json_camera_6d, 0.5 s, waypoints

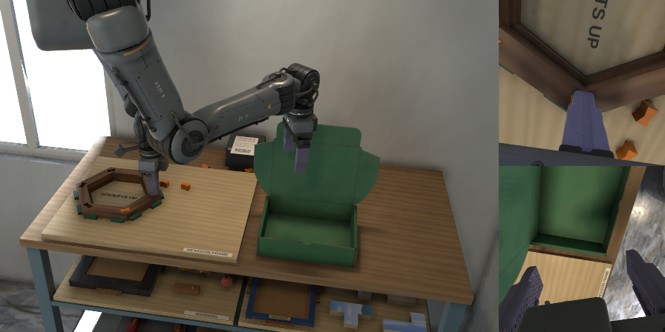R 114 -22 1441, -3 85 53, 21 52 -83, 94. L -281 70 1676, -3 85 52, 15 -51 84, 0. Base. Camera 1007, 3 -85 -53
{"right": {"position": [0.114, -0.022, 1.441], "rotation": [0.976, -0.086, 0.198, 0.214, 0.521, -0.826], "gripper": 0.094}, "left": {"position": [-0.281, 0.070, 1.676], "rotation": [-0.988, -0.105, 0.115, 0.153, -0.512, 0.845], "gripper": 0.000}, "base": [0.000, 0.000, 0.000]}

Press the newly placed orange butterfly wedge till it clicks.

{"right": {"position": [0.115, -0.022, 1.440], "rotation": [0.976, -0.086, 0.198, 0.214, 0.520, -0.827], "gripper": 0.094}, "left": {"position": [-0.277, 0.067, 1.677], "rotation": [-0.984, -0.118, 0.133, 0.175, -0.513, 0.840], "gripper": 0.040}, "base": [0.000, 0.000, 0.000]}
